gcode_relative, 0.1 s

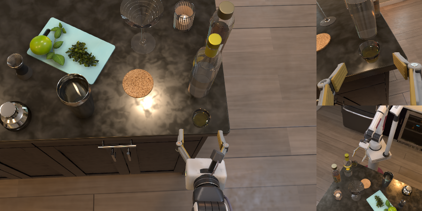R 350 281 1128, 63 54 -55, 65 -76 0, 100. Camera 62 210 2115, 26 21 -94, 68 -74 2

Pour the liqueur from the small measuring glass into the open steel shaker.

G91 G1 X7.8 Y5.9 Z-7.8 A0.3 B-0.3 C0.0 S100.4
